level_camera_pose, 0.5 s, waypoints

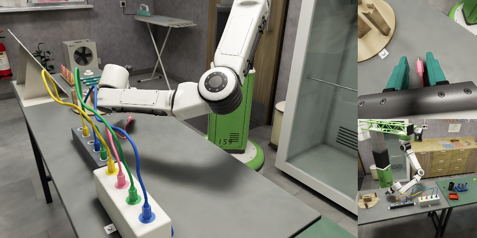R -186 421 983, 3 71 71, 100 0 -4, 34. Base. Camera 1300, 0 43 90, 100 0 0
R453605496503571571600500496034 B500500500

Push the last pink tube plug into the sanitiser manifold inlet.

R453614495502571571600500497034
